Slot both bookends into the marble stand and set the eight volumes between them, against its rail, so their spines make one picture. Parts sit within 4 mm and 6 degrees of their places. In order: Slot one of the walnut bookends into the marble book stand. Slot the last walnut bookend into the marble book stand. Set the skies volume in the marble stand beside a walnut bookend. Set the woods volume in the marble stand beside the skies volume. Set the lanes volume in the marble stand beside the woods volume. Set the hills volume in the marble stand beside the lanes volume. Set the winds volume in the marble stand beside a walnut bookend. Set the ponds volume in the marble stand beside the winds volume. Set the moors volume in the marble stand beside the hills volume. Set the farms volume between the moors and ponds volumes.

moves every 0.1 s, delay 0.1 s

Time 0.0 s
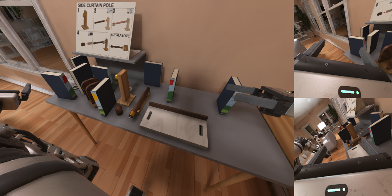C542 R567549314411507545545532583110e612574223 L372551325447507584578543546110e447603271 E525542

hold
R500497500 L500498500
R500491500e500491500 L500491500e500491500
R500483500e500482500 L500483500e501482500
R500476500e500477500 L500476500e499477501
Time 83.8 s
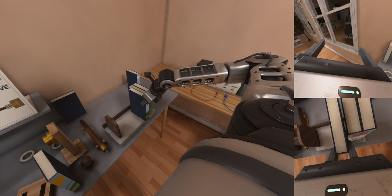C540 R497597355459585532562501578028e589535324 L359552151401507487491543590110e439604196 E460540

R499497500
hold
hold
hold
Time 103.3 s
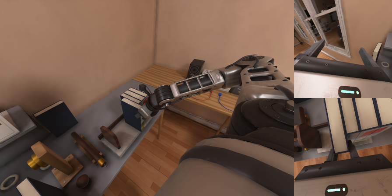C540 R490604339453583531555500584031e584537327 L359552151401507487491543590110e439604197 E460540

hold
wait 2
R500501500500500500512
hold
hold
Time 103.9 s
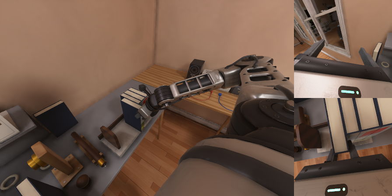C540 R490604339453583530554500584043e584537327 L359553151401507487491543590110e439604197 E460540

hold
R505501497
R512501492
R516502489
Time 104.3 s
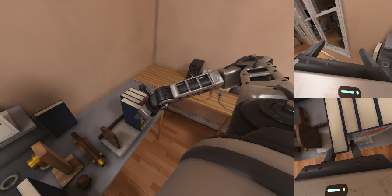C540 R491604338453583530554500584043e587537325 L359553151401507487491543590110e439604197 E460540

R517503489
R513504491
hold
hold
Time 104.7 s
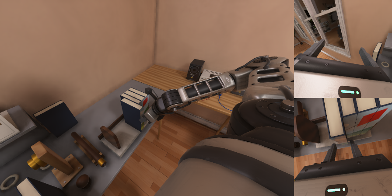C540 R497605334453583530554500584043e591536322 L359553151401507487491543590110e439604197 E460540

hold
R500500500500500500470
hold
hold
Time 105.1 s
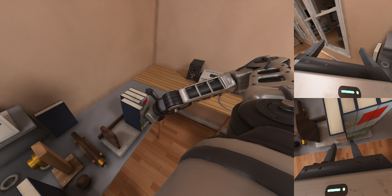C540 R497605334453583530554500584013e591536322 L359553151401507487491543590110e439604197 E460540

hold
R498500502
R493500505
R488500508
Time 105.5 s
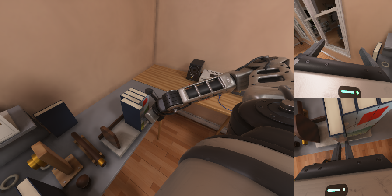C540 R496605335453583530554500584013e590536323 L359553151401507487491543590110e439604197 E460540

R486500509
R487499509
R489499507
R491500506
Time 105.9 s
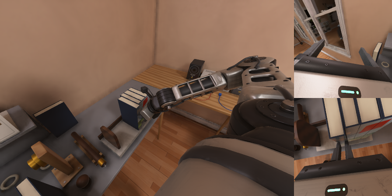C540 R490605339453583530554500584013e585537326 L359552151401507487491543590110e439604197 E460540

R492500505e490497507
R494500504e493497505
hold
hold
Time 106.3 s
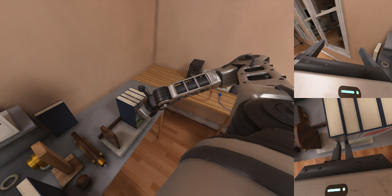C540 R489605340453583530554500584013e583536328 L359552151401507487491543590110e439604197 E460540

hold
R507494498501501500540
R518486496500504500540
R528476501499509499526
R532467509499514499500
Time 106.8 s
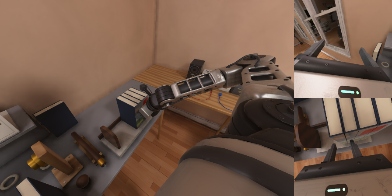C540 R494601339455583532558500582054e590535323 L359552151401507487491543590110e439604196 E460540

R534462513499517499500
R534461513498519499500
R535461513498519498500
R535461514498518498500
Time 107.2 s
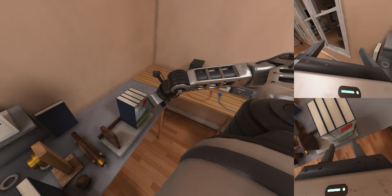C540 R510583345467585541579501562054e600532313 L359552151401507487491543590110e439604197 E460540

R535461514498518498500
R533463513499518498500
R528469511499515499500
R521476508499511499500
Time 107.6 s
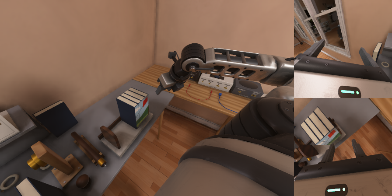C540 R522569350478586546590500543054e604532307 L359552151401507487491543590110e439604197 E460540

R512487505499506499500
hold
hold
R500500500
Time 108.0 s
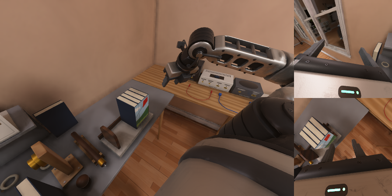C540 R527564351482587547593500536054e604532306 L359552151401507487491543590110e439604197 E460540

hold
hold
hold
R500501500
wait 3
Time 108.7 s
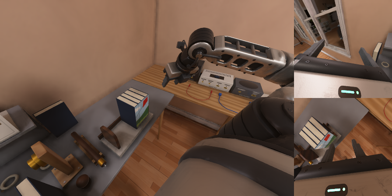C540 R526564351482587547593500536054e604532306 L359552151401507487491543590110e439604197 E460540

B501500504
B502500515
B504500530
R499500501 L500500499 B505500545
B507500557
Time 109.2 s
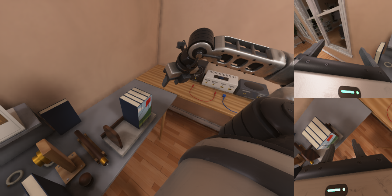C540 R526564351482587547593500536054e602532309 L359552151401507487491543590110e439604195 E460540

R499500500 L500500499 B508501566
R499500500 L500501499 B508501571
L500501499 B508501571
B508500567
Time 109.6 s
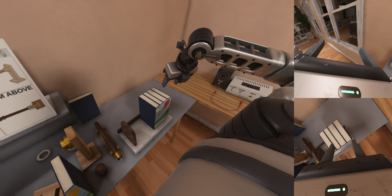C540 R526564351482587547593500536054e602532310 L359552150401507487491543590110e440604195 E460540

R500500500 B507500560
B506500550
L500500500 B504500537
R501500499 L500500501 B502500521
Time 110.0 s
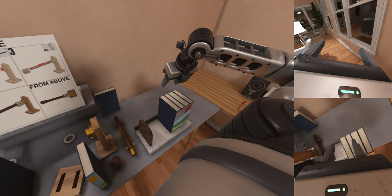C540 R526564351482587547593500536054e604532307 L359552150401507487491543590110e439604196 E460540

hold
R502500500 L500499501
hold
hold
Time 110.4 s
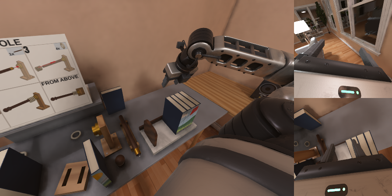C540 R526565351482587547593500536054e604532306 L359552151401507487491543590110e439604196 E460540

hold
hold
E513500
E539499
E573497
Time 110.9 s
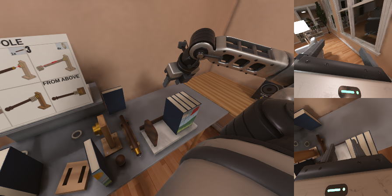C540 R533565350484587548595500531054e608532301 L355552158401507492495543590110e437604200 E462540

E605495
E630494
E644493
E645493
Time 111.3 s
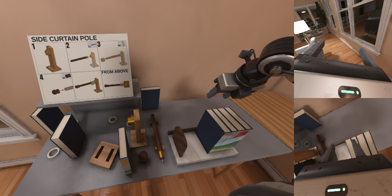C539 R587565320509587549598500482054e630533241 L340553235409507540539543581110e432604233 E491539

E634494
E612495
E580496
hold
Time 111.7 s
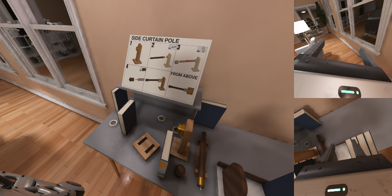C537 R622566266532587539577500436054e620533176 L365553314440507580574543552110e444605266 E520537

hold
hold
hold
hold
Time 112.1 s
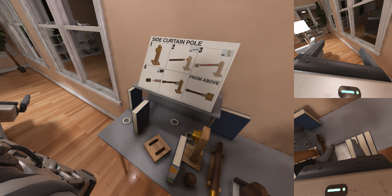C537 R624566257535587536572500431054e617533168 L371553323446507584578543546110e447605270 E524537

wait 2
L511505509497503498460
L523510518494507495460
L534514527492510493460
L540517532490512492481
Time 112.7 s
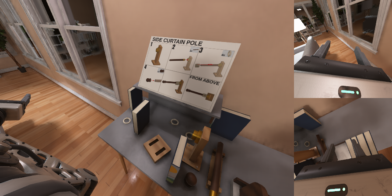C537 R624566257535587536572500431054e617533168 L377556328452514587582541539069e449605272 E524537

L544519534489513492500
L544519534489514491500e503497509
L544519534489514491500e502497510
L544519533488513492500e503496513
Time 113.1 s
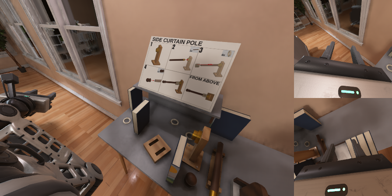C537 R624566257535587536572500431054e617533168 L396564343472533590592535516051e451604276 E524537

L545518533488513493500e504494515
L545518533488513493500e504493516
L545518533488513494500e505492517
L545518532487512495500e506492518
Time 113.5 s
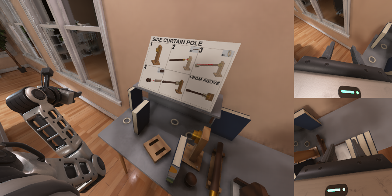C537 R624566257535587536572500431054e617533168 L415572357493550586597525493051e453601283 E524537

L544518532487512496500e506490519
L544518532487512497500e506489520
L544518531487511498500e506488521
L543518531487511499500
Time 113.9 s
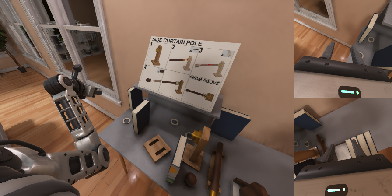C537 R624566257535587536572500431054e617534168 L434580371511566574595516472051e456596291 E524537

L543518531486511499500
L543517531486511500500
L543517530487511500500
L541516529487510500500
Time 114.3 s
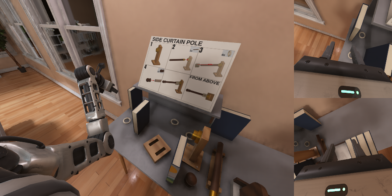C537 R624566257535587536572500431054e617533168 L452588385522580556589508454051e459588302 E524537

L534514524489509499500
L525510518492507499500
L514505510
L505501504
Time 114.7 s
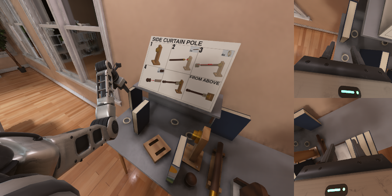C537 R624566257535587536572500431054e617533167 L465593394528587541583500444051e461579309 E524537

hold
hold
L500500500500500500500
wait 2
L504513505
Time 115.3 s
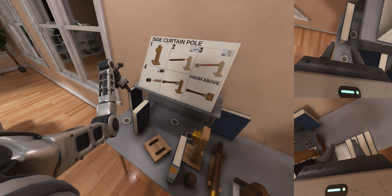C537 R624566257535587536572500431054e617533168 L466593395528587541583500444051e462579309 E524537

L508525511500501500500
L511532513
L510531514
L510529513
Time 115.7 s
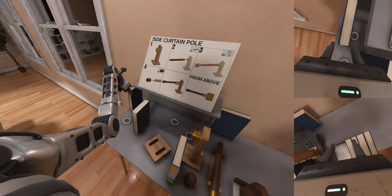C537 R624566257535587536572500431054e617533168 L469605400529587540582500443051e462579309 E524537

L508524511
L504514507
hold
hold
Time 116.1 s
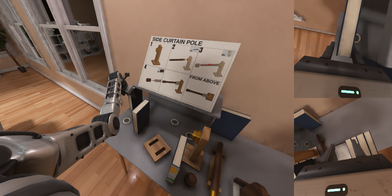C537 R624566257535587536572500431054e617533168 L472612403528587541582500443051e462578310 E524537

L500499500500500500460
L501500500500500500460
L501500500500500500460
L500500500500500500490
